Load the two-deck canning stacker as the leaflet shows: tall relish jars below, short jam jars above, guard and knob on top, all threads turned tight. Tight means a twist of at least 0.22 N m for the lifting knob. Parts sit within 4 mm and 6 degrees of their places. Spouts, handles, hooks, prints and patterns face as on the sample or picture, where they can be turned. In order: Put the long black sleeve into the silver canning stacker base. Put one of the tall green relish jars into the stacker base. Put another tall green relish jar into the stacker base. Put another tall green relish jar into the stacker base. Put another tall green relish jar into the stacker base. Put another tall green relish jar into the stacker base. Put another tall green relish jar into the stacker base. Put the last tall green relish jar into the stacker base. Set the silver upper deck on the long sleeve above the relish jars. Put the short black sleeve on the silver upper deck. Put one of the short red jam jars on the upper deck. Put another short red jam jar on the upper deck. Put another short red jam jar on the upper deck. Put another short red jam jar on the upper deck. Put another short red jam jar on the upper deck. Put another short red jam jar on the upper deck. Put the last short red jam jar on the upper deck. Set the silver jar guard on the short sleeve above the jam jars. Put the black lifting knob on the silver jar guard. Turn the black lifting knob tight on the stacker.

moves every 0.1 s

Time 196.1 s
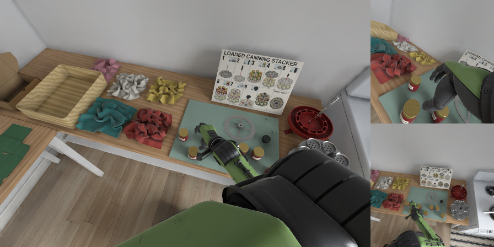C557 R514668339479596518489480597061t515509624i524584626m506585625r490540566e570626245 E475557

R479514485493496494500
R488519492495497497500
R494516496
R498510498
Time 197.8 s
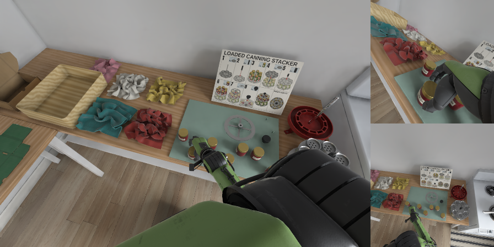C557 R510689335482598511483486598061t515509624i524584626m506585625r490540566e557630242 E475557

hold
hold
R500500500t500506500i500496500m500495500
hold
Rt500506500i500495500m500495500
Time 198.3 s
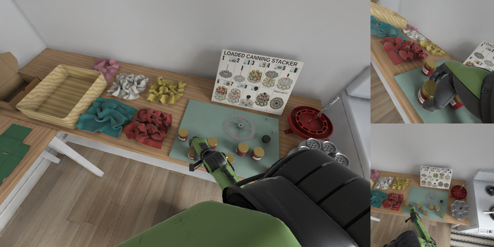C557 R510690335482598511483486598054t515512624i524581626m506581625r490540566e557630242 E475557

Rt500504500i500495500m500495500
Rt500504500i500494500m500495500
Rt500504500i500494500m500495500
Rt500499500i499499500m500499500
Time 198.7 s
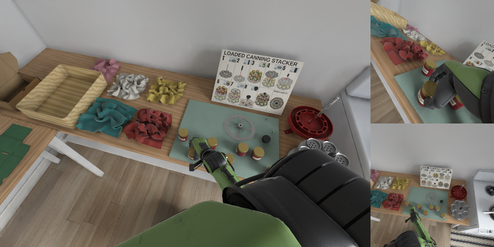C557 R510690335482598511483486598046t515516624i524576626m506577626r490540566e557630242 E475557

Rt500506499i499497499m500497499
Rt500513498i499494499m500495498r500500497
Rt501518497i499491499m500492498
Ri499492499r500500497
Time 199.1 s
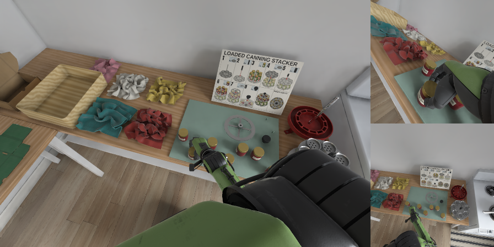C557 R510690335482598511483486598044t515517624i524576626m506576625r490540564e557630242 E475557

Rt501518497i499490498m500491498r500500497
hold
Rr500500497
Rr500501497
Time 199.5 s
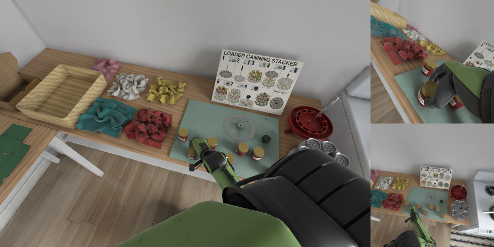C557 R510690335482598511483486598043t515517624i524575625m506575625r490540560e557630242 E475557

R500496500
R500489500
R502479498r500501498
R507470494
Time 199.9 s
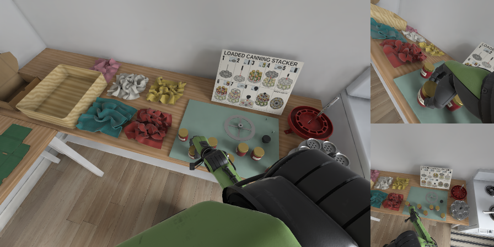C557 R511684334483598511483486598043t515517624i524575625m506575625r490542557e558630241 E475557

R518472486501500499500
R532484476502499499500r500501499
R541497468502497499500
R543505464501495500500
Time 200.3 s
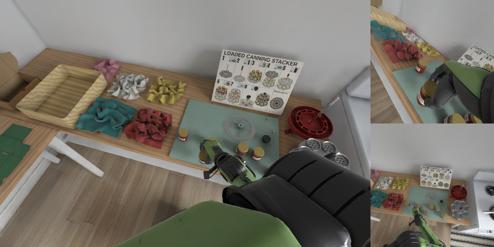C557 R524679324484598513480484597043t515517624i524575625m506575625r490543556e575622235 E475557

R542508464501492501500
R542510465501489502500
R543508468500486502500
R544507473500484502500
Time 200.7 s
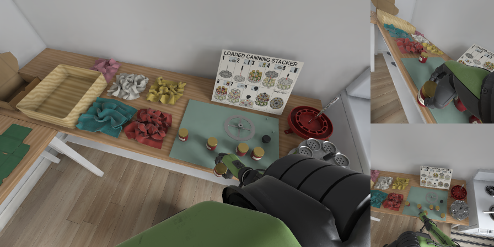C557 R541682310479597511465482592043t515517624i524575625m506575625r490543556e597603234 E475557

R544504481500482503500
R544502490501481503500
R545497500501480503500
R546493508501480503500
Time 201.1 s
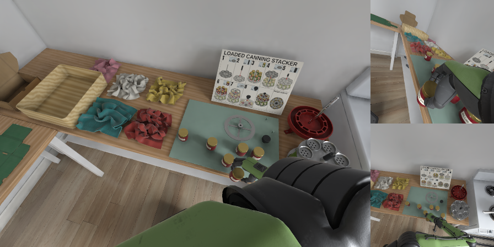C557 R560682307473596505442479579043t515517624i524575625m506575625r490543556e612586247 E475557

R547488515500481504500
R547484520500483504500
R546480522500485503500
R545478522500488501500
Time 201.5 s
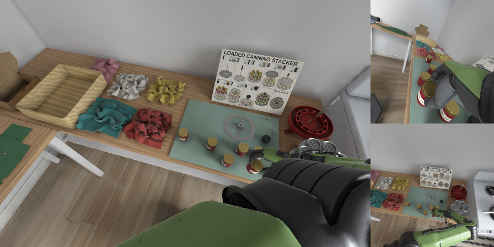C557 R579675314468595498427476564043t515517624i524575625m506575625r490543556e616574265 E475557

R545477521500490500500
R546477520500492499500
R546477518500494498500
R546476516500496497500
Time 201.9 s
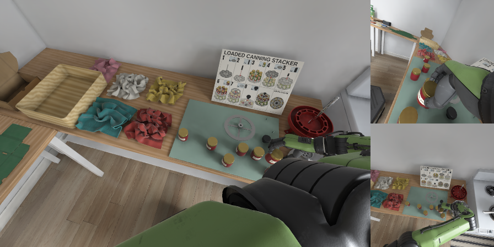C557 R599665322470595495420478555043t515517624i524575625m506575625r490543556e616568276 E475557

R546474514500497496500
R546472513500498496500t503518497i499492499m499492498
R545470511500499496500
R544468509500501496500
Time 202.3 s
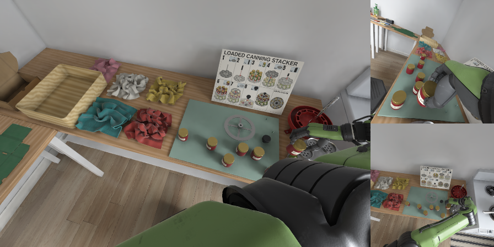C557 R618654327475597494417482553043t516517624i524575625m506575625r490543556e615565281 E475557

R542469506500503496500
R541472502500507497500
R534482499500510497500t500518496i499491498
R522496498500511498500
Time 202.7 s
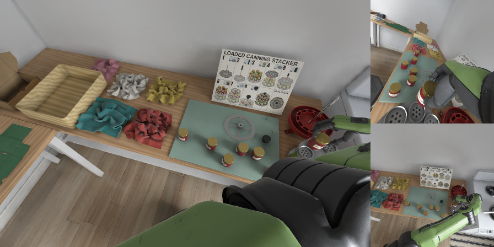C557 R634644328479598496423485562043t516518624i524575625m506575625r490543556e615564283 E475557

R511505498500509499500
R505507499500507499500
R502505500
R500502500500502500500
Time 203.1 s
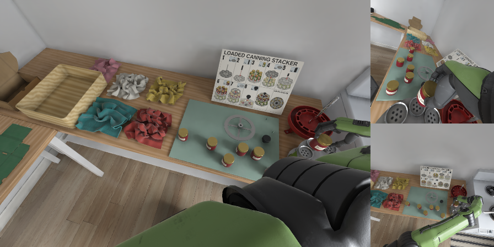C557 R636647328479598498428486568043t516518624i524575625m506575625r490543556e615567281 E475557

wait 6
R499499500
hold
Rt500518497
hold
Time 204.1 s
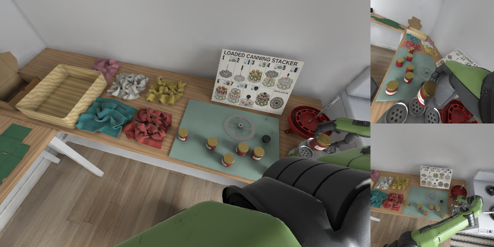C557 R635647328479598498429486569043t515518624i524575625m506575625r490543556e615567281 E475557

R499503500501501500500
R498510499501503499500
R498518499500507499500
R498524499500512499500
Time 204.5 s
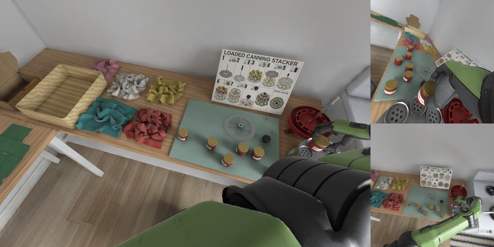C557 R635651328480598500432486572043t515517624i524575625m506575625r490543556e616568279 E475557

R499526499500514500500
R500524499500514500500
R500520499500512500500
R500515500500509500500
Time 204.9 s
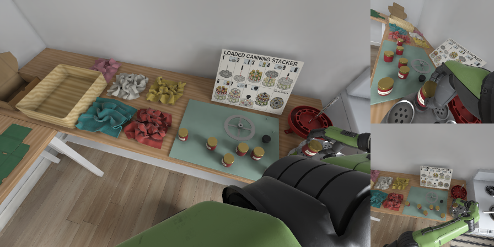C557 R635661328480598503447486583043t515517624i524575625m506575625r490543556e615573274 E475557

R500511500500507500500
R500508500500505500500
R500506500500504500500t500509499i500496500m500496499
Rt501500500i500499500m500499500
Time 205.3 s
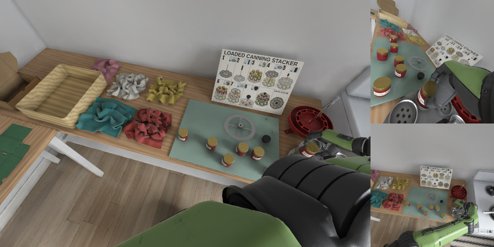C557 R635665328480598505454486588043t515517624i524575625m506575625r490543556e615576272 E475557

Rt500499500i500502500m500502500
Rt500498500i500503500m500503500
Rt500497500i500504500m500504500
R500500500t500494500i500506500m500506500r500499502
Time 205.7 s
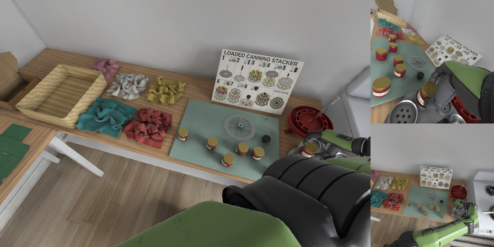C557 R635665328480598505454486588049t515515624i524578625m506578625r490543556e615576272 E475557

Rt500495500r500499505
Rt500497500r500499505
Rm501501500r500499506
Rr500499505
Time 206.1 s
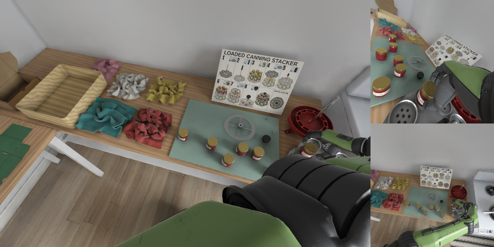C557 R635665328480598505454486588058t515510624i524583625m506583625r490541561e615576272 E475557

Rr500499504
Rt500501500
hold
Rr500500501
hold
R500497500500498500500
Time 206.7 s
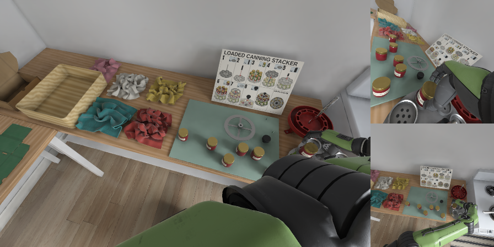C557 R635665328480598505454486588058t515510624i524583625m507583625r490540566e615576272 E475557

R500493500500496500500
R500487500500492500500t500498500i500502500m500503500
R499481500500488500500
R491482496500486502500i500502500
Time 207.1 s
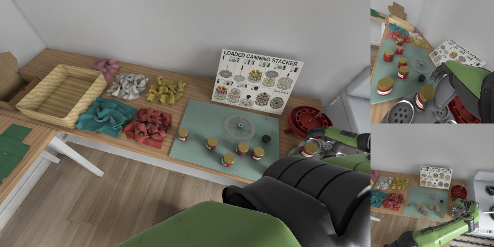C557 R635660328480598503445486582061t515509624i524584625m507585625r490540566e615573274 E475557

R479490488500485506500
R467504487503486507500
R459518494508489505500
R457526506513493501500
